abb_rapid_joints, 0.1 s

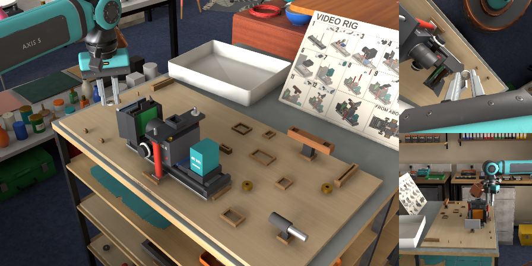R joints 5 -15 103 1 91 -48, 503 -37 177, 0 1 -100, -68 74 1, 20. Base. Camera -151 -637 665, 73 39 -57, 47 -88 -1
MoveAbsJ [5.1,-14.5,103.5,0.7,91.0,-47.7], vmax, fine, tool0;
g_MoveTo 19.9;
Set_base [0.0,0.0,0.0];

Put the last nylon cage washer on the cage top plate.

MoveAbsJ [14.7,-14.5,100.2,0.0,94.4,-57.3], vmax, fine, tool0;
g_MoveTo 0.0;
